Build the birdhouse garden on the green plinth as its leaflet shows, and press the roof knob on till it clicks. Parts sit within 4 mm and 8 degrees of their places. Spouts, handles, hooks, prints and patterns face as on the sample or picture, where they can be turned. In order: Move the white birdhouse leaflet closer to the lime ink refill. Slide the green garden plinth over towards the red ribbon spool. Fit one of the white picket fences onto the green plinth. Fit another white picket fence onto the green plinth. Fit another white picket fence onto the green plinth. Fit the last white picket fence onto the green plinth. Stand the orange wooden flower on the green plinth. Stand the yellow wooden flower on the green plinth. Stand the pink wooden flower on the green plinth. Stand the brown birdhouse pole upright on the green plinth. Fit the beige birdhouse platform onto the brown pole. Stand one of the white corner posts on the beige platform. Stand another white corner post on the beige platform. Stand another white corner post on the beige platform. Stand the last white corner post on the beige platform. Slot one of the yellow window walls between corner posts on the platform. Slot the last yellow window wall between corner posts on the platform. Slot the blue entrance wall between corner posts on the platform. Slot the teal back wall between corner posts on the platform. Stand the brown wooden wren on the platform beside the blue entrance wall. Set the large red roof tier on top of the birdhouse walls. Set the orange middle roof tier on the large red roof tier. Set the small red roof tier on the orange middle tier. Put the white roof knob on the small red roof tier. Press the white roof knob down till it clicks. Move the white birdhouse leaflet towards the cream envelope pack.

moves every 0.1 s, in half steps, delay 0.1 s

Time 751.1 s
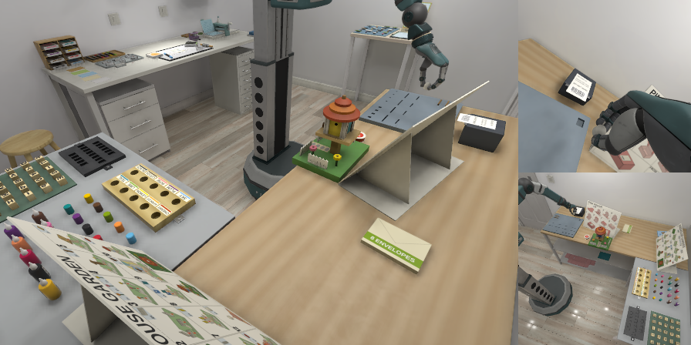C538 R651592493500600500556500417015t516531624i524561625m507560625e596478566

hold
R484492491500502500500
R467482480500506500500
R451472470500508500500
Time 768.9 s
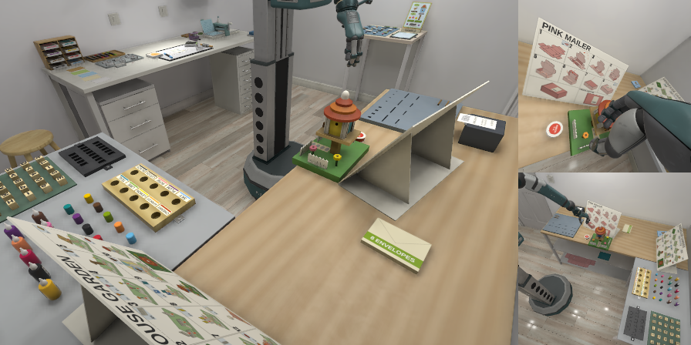C538 R578564482505599516506516401031t515524625i524570626m506570625e561449567

R597470496528502496500
R601478495528504498500
R603488494527504500500
R603500494527504502500
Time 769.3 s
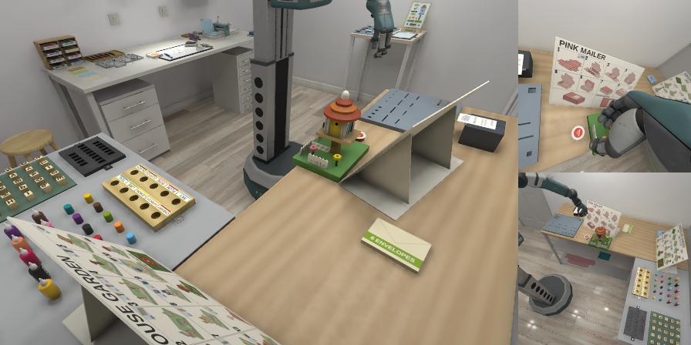C538 R599558482507593535504535406031t515524625i524570626m506570625e570457564

R597506496526506505500
R587508498524506505500
R573508499517506504500
R553506501513504503500
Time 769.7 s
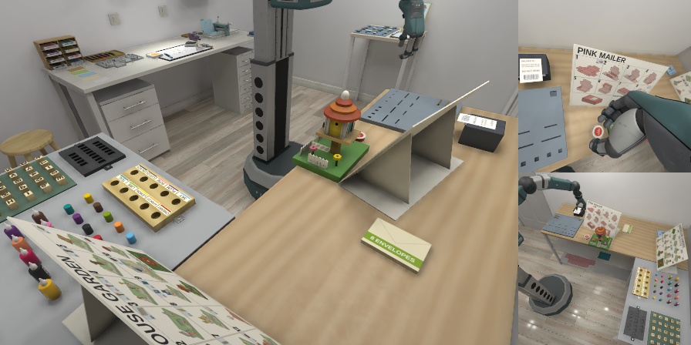C538 R618559481506586551499551414031t515524625i524570626m506570625e580477558

R537504500509502502500
R518502500
hold
R500498500500500500500
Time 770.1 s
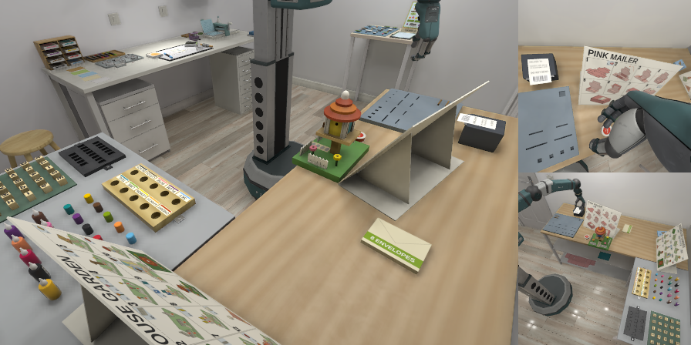C538 R625560482505583556497556417031t515524625i524570626m506570625e583486557

R500498498
hold
R500500500
hold
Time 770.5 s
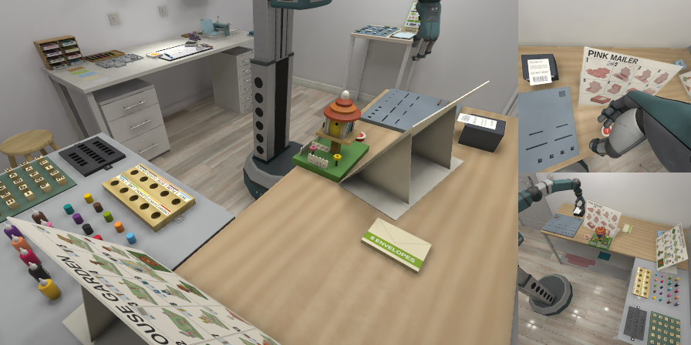C538 R625559481505583556497556417031t515524625i524570626m506570625e583487557

hold
hold
B500500497
B500500492
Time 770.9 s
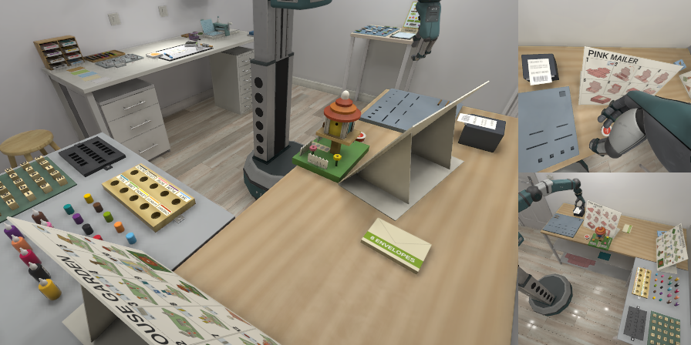C538 R625559482505583556497556417031t515524625i524570626m506570625e583487557

B500500486
B500500481
B500500476
R498500499 B500500471
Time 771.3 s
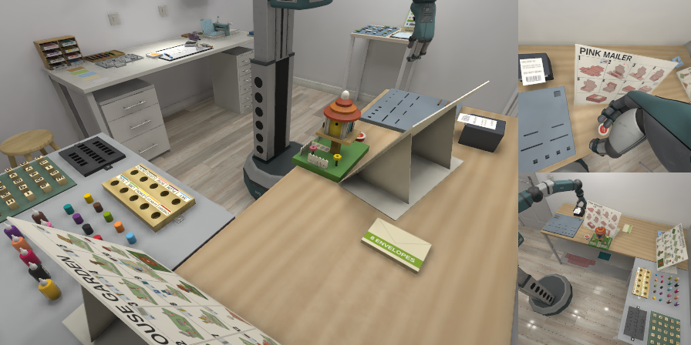C538 R617559478508583555493556417031t515524625i524570626m506570625e578487555

B500500466
B500500461
B500500456
B500500451
